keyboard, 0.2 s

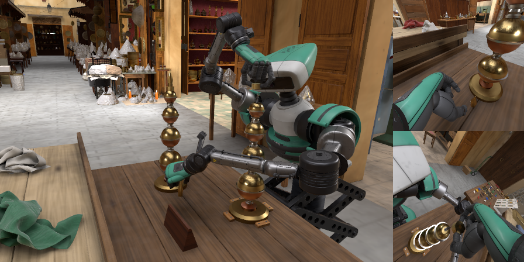R 187 132 914, -1 100 0, 76 0 -65, 14, tips 17 26 107, 17 65 108, 6 45 62, -10 43 56, -22 42 51. L -58 488 992, 6 82 57, 100 -1 -9, 21, tips 15 -21 125, 15 -72 125, 6 -43 74, -10 -40 66, -21 -39 60. Base. Camera 578, 1 29 96, 100 -2 0

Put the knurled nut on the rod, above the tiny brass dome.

R> d5 f5 w6 x14
